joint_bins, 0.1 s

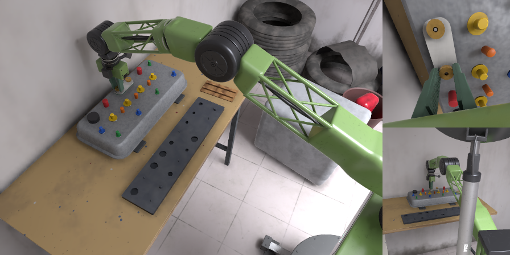R joints -13 64 46 -1 70 86, 1121 243 110, 0 -1 -100, -96 -29 0, 23. Torso joints 623. Camera 302 666 933, 44 -46 -77, -72 -70 0

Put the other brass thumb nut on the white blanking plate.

128 128 128 128 128 159 33 128
